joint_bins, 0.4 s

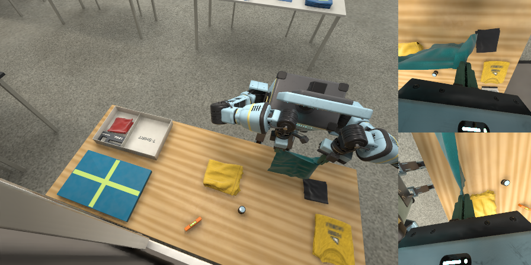R joints 148 30 -72 104 119 -105 -7, 416 -97 308, 5 12 -99, 100 -1 5, 2. L joints 148 29 -73 103 118 -108 -112, 418 99 305, 4 -7 -100, 26 96 -6, 2. Torso joints 314. Base. Camera 939 -294 1136, -51 -18 -84, -31 95 -2

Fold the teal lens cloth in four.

127 136 131 154 141 128 147 0 132 127 127 152 143 138 169 2 128 128 128 128
